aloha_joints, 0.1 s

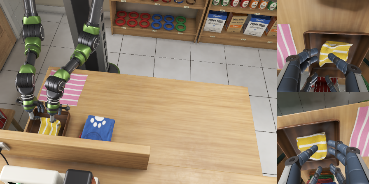R joints -16 34 63 -5 -57 -161, 713 -29 94, -2 13 -99, -100 -1 2, 25, tips 0 -22 146, 12 21 147, -12 21 147. L joints -13 32 67 -4 -59 -163, 709 67 92, -2 -12 -99, 100 1 -2, 25, tips 0 22 146, 12 -21 147, -12 -21 147. Torso joints 642. Base. Camera 1303 588 1356, -55 -6 -83, -17 99 4
[-0.224, 0.551, 1.167, -0.064, -1.029, -2.852, 0.20, 0.000, 0.022, 0.146, 0.012, -0.021, 0.147, -0.012, -0.021, 0.147, -0.281, 0.595, 1.096, -0.086, -1.003, -2.805, 0.20, 0.000, -0.022, 0.146, 0.012, 0.021, 0.147, -0.012, 0.021, 0.147, 0.642, 0.000, 0.000, 0.000]

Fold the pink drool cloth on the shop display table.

[-0.225, 0.554, 1.165, -0.064, -1.030, -2.851, 0.20, 0.000, 0.022, 0.146, 0.012, -0.021, 0.147, -0.012, -0.020, 0.147, -0.281, 0.596, 1.097, -0.086, -1.005, -2.805, 0.20, 0.000, -0.021, 0.146, 0.012, 0.021, 0.147, -0.012, 0.021, 0.147, 0.667, 0.000, 0.000, 0.000]
